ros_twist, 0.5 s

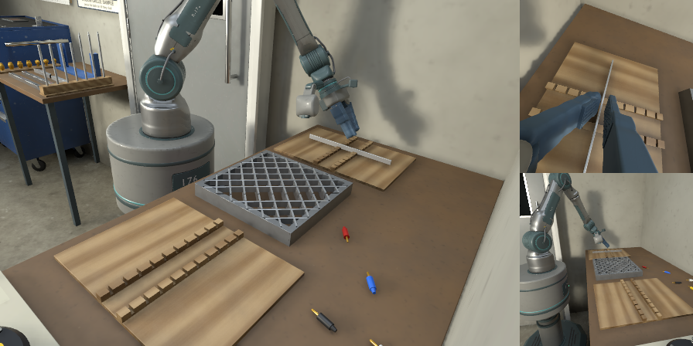R 487 360 893, 64 5 -76, 8 -100 1, 11. Base. Camera 954 -575 1273, -59 66 -47, 72 69 6

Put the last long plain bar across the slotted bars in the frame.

twist: {linear: {x: 0.000, y: 0.000, z: -0.027}, angular: {x: 0.00, y: 0.00, z: 0.00}}
gripper: {position: 0.011}
cmd_vel: {linear: {x: 0.000, y: 0.000}, angular: {z: 0.000}}
